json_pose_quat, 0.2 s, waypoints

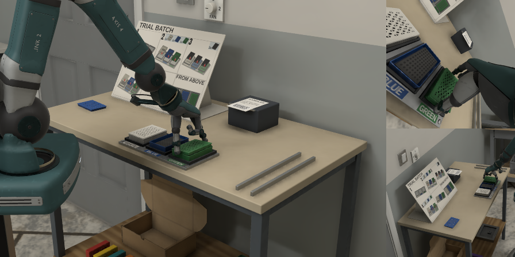R 435 214 40, 15 -15 -98, 70 71 0, 64, tips 15 -6 124, 15 103 125, 6 44 70. Base. Camera 405 -1102 581, 3 94 -35, 100 -3 0
{"arm": {"position": [0.435, 0.214, 0.040], "rotation": [0.100, 0.379, 0.919, -0.040], "gripper": 0.064, "thumb": [0.015, -0.006, 0.124], "index": [0.015, 0.103, 0.125], "middle": [0.006, 0.044, 0.070]}, "base": [0.000, 0.000, 0.000]}

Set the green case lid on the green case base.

{"arm": {"position": [0.439, 0.214, 0.037], "rotation": [0.106, 0.379, 0.918, -0.039], "gripper": 0.061, "thumb": [0.015, -0.005, 0.125], "index": [0.015, 0.099, 0.126]}}
